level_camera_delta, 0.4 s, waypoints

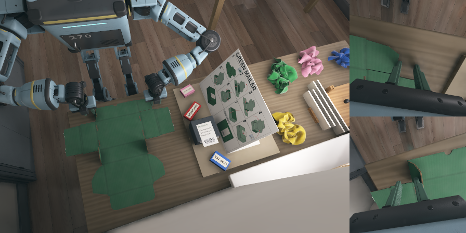R -358 1029 409, -1 100 0, 97 1 26, 30. L -33 1083 498, 0 100 0, 97 0 26, 30. Base. Camera 1095, 6 93 36, 100 -7 0

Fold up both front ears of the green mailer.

R538548510501499500501 L500502499500499500501 B500500500
